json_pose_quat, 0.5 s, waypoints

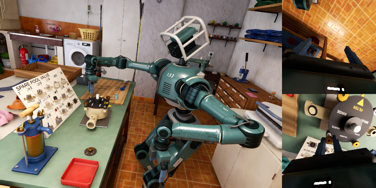R 556 -166 983, -1 0 -100, -28 96 0, 23. L 281 403 853, 0 0 -100, 0 100 0, 110. Base. Camera 571 916 1437, -29 -88 -38, -96 27 12
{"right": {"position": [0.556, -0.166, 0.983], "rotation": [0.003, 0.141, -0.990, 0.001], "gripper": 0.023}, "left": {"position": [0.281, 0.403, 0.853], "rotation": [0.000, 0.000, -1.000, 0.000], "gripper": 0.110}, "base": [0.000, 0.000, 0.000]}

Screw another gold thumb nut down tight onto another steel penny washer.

{"right": {"position": [0.557, -0.168, 0.969], "rotation": [0.001, 0.141, -0.990, -0.003], "gripper": 0.012}, "left": {"position": [0.280, 0.403, 0.854]}}
